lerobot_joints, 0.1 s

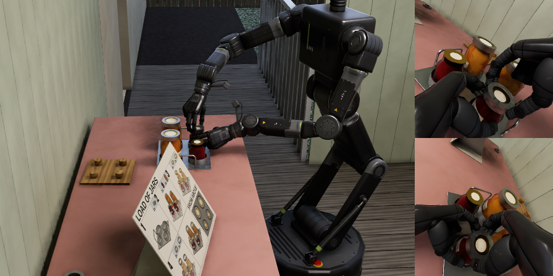R joints 64 25 -77 76 58 -49 14, 570 -55 93, 0 0 -100, 78 62 0, 49, tips 14 14 124, 23 78 125, 6 78 126, -10 41 57, -21 41 51. L joints 23 7 -47 75 -34 -28 135, 565 -46 50, 49 -77 -41, -85 -53 0, 55, tips 15 -11 124, 24 -81 126, 6 -81 125, -10 -43 56, -22 -42 51. Torso joints 391. Base. Camera 1291 1799 1026, -34 -83 -44, -93 38 1
{"right_j1.pos": 63.7, "right_j2.pos": 25.4, "right_j3.pos": -77.1, "right_j4.pos": 76.1, "right_j5.pos": 58.4, "right_j6.pos": -49.2, "right_j7.pos": 13.9, "right_grip.pos": 51, "right_thumb_x.pos": 14.4, "right_thumb_y.pos": 14.1, "right_thumb_z.pos": 124.5, "right_index_x.pos": 23.4, "right_index_y.pos": 78.5, "right_index_z.pos": 125.5, "right_middle_x.pos": 6.1, "right_middle_y.pos": 78.4, "right_middle_z.pos": 125.5, "right_ring_x.pos": -9.6, "right_ring_y.pos": 41.1, "right_ring_z.pos": 57.2, "right_little_x.pos": -21.4, "right_little_y.pos": 40.6, "right_little_z.pos": 51.5, "left_j1.pos": 22.9, "left_j2.pos": 7.4, "left_j3.pos": -47.3, "left_j4.pos": 74.9, "left_j5.pos": -33.6, "left_j6.pos": -27.9, "left_j7.pos": 134.8, "left_grip.pos": 58, "left_thumb_x.pos": 14.7, "left_thumb_y.pos": -10.6, "left_thumb_z.pos": 124.4, "left_index_x.pos": 24.0, "left_index_y.pos": -81.5, "left_index_z.pos": 125.5, "left_middle_x.pos": 5.6, "left_middle_y.pos": -80.5, "left_middle_z.pos": 125.0, "left_ring_x.pos": -10.0, "left_ring_y.pos": -43.0, "left_ring_z.pos": 55.9, "left_little_x.pos": -21.9, "left_little_y.pos": -41.9, "left_little_z.pos": 50.9, "t1.pos": 391.3, "forward.pos": 0.0, "left.pos": 0.0, "turn_left.pos": 0.0}

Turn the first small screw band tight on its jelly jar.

{"right_j1.pos": 61.6, "right_j2.pos": 23.1, "right_j3.pos": -75.9, "right_j4.pos": 80.5, "right_j5.pos": 38.7, "right_j6.pos": -59.8, "right_j7.pos": 45.3, "right_grip.pos": 35, "right_thumb_x.pos": 18.4, "right_thumb_y.pos": 46.6, "right_thumb_z.pos": 116.5, "right_index_x.pos": 22.3, "right_index_y.pos": 61.5, "right_index_z.pos": 122.5, "right_middle_x.pos": 5.6, "right_middle_y.pos": 60.9, "right_middle_z.pos": 120.5, "right_ring_x.pos": -9.8, "right_ring_y.pos": 41.4, "right_ring_z.pos": 56.8, "right_little_x.pos": -21.2, "right_little_y.pos": 41.0, "right_little_z.pos": 51.1, "left_j1.pos": 23.0, "left_j2.pos": 7.4, "left_j3.pos": -47.3, "left_j4.pos": 74.8, "left_j5.pos": -33.4, "left_j6.pos": -28.1, "left_j7.pos": 134.8, "left_grip.pos": 42, "left_thumb_x.pos": 18.8, "left_thumb_y.pos": -51.0, "left_thumb_z.pos": 113.6, "left_index_x.pos": 22.1, "left_index_y.pos": -58.7, "left_index_z.pos": 121.6, "left_middle_x.pos": 5.4, "left_middle_y.pos": -60.0, "left_middle_z.pos": 119.1, "left_ring_x.pos": -10.2, "left_ring_y.pos": -43.3, "left_ring_z.pos": 55.7, "left_little_x.pos": -21.4, "left_little_y.pos": -41.5, "left_little_z.pos": 51.2, "t1.pos": 391.3, "forward.pos": -0.1, "left.pos": -0.1, "turn_left.pos": 0.0}
